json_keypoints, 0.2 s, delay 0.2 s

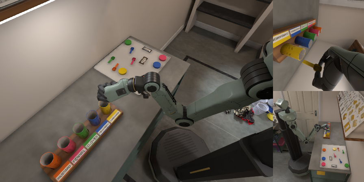R 368 532 215, 78 44 -44, -49 87 0, 10, tips 22 35 129, 24 75 131, 8 53 80, -13 50 72. Base. Camera -76 526 822, 52 -20 -83, -31 -95 4
{"arm": {"points": [273.9, 479.7, 267.4, 375.2, 519.3, 214.7, 360.7, 545.4, 214.8], "thumb": [22.3, 34.9, 128.7], "index": [23.5, 75.3, 130.8], "middle": [8.3, 52.6, 80.2], "ring": [-13.3, 50.4, 71.7]}, "base": [0.0, 0.0, 0.000]}

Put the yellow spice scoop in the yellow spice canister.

{"arm": {"points": [251.8, 490.9, 249.8, 351.2, 543.9, 206.4, 336.0, 565.8, 206.5], "thumb": [22.3, 36.4, 127.7], "index": [23.6, 72.3, 129.5], "middle": [8.2, 52.9, 80.6], "ring": [-13.3, 50.4, 71.9]}}
